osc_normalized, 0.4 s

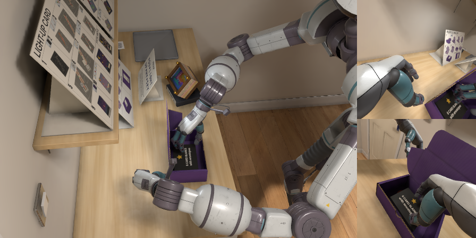R 643 10 883, 3 9 -100, 90 44 6, 53, tips 21 21 153, 30 94 154, 6 94 154. L 788 204 940, -31 -64 -71, -94 29 15, 52, tips 22 -22 154, 30 -94 154, 6 -94 155. Base. Camera 775 1030 2063, -6 -70 -71, -100 8 1

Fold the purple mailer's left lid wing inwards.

[0.033, 0.028, -0.177, -0.018, -0.005, -0.048, 0.12, 0.000, 0.000, 0.000, 0.000, 0.000, 0.000, 0.000, 0.000, 0.000, -0.019, -0.165, -0.009, -0.012, 0.013, 0.003, 0.13, 0.000, 0.000, 0.000, 0.000, 0.000, 0.000, 0.000, 0.000, 0.000, 0.000, 0.000, 0.000]
